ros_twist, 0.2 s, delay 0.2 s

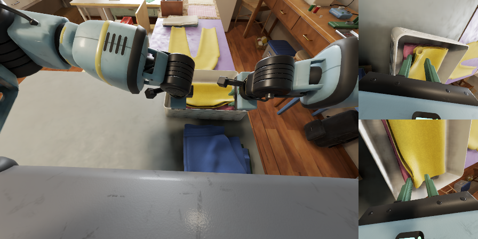R 518 -194 67, 46 0 -89, 89 1 46, 32. L 515 13 64, 45 -1 -89, 89 1 45, 32. Base. Camera 201 2 432, 51 2 -86, 4 -100 0

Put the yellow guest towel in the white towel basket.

right_twist: {linear: {x: -0.020, y: -0.001, z: 0.063}, angular: {x: -0.01, y: 0.22, z: 0.00}}
right_gripper: {position: 0.032}
left_twist: {linear: {x: -0.013, y: -0.002, z: 0.065}, angular: {x: -0.01, y: 0.22, z: -0.01}}
left_gripper: {position: 0.032}
cmd_vel: {linear: {x: 0.000, y: 0.000}, angular: {z: 0.00}}
